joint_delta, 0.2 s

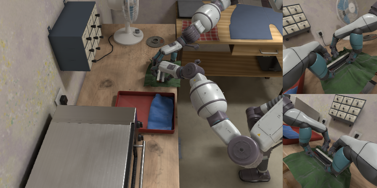R joints 80 60 -76 117 18 -30 68, 719 -140 858, 31 33 -89, 85 32 42, 44, tips 21 25 153, 30 90 155, 6 91 155. L joints 73 35 -67 114 11 -53 64, 720 -70 858, 31 -33 -89, -86 30 -41, 44, tips 21 -26 153, 30 -90 154, 6 -90 154. Torso joints 436. Base. Camera 700 984 1855, 9 -67 -74, -100 -9 -4

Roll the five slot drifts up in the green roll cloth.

R502498500497502501498499t500501500m500500500 L501501499499499506496501t500500500i500500500m500500500 B500500500
